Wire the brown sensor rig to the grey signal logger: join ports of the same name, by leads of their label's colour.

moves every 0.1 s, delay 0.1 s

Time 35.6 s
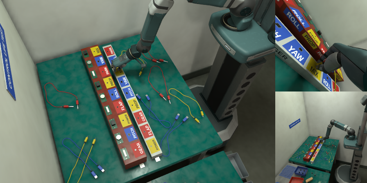C556 R466792482473595516409480465000t510535624i516554626m506545563e535664491

R501507501
R500507502500501499500
R499507502
R498507501
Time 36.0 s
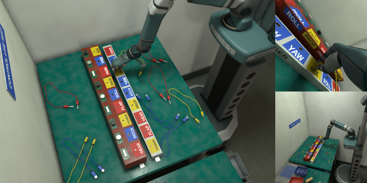C556 R466792483473595516408480465000t510535624i516554626m506545563e535664491

R499507500
R500508499500500499500
hold
hold
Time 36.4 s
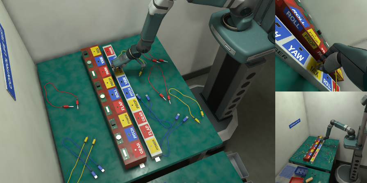C556 R466792483473595516408480465000t510535624i516554626m506545563e535664491

R500507499
R501507499
R501508499t507526490i505473487
hold
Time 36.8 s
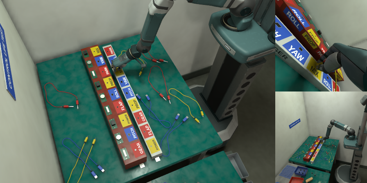C556 R466792483473595516408480465000t510535624i516554626m506545563e535664491

R499508499
R498508499
R499508498
R501508497
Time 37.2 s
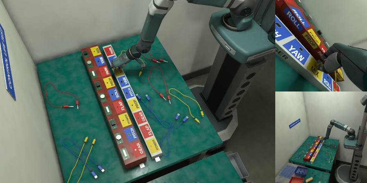C556 R466792483473595516408480465000t509535624i517553626m506545563e534664491

R502508498
R502508500
R502508501
R501508502
